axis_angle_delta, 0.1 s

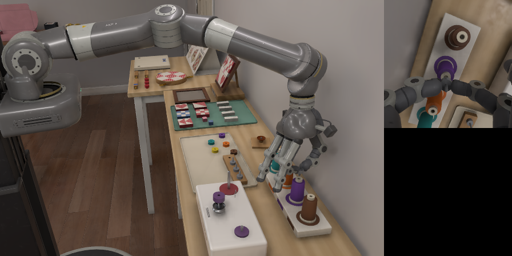R 699 -363 970, -1 -14 -99, -99 -15 3, 11, tips 0 -21 157, 30 95 177, 0 14 160, -30 100 175. Base. Camera 241 -997 1485, 23 86 -46, 96 -28 -4

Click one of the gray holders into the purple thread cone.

position: 0.0 -0.1 -0.2; rotation: -0.50 -0.85 0.20 0.1; gripper: 0.0; thumb: 0.0 1.9 -1.1; index: 0.0 0.1 -0.1; middle: 0.0 -2.9 -2.1; ring: 0.0 0.0 -0.1
base: 0.0 0.0 0.0
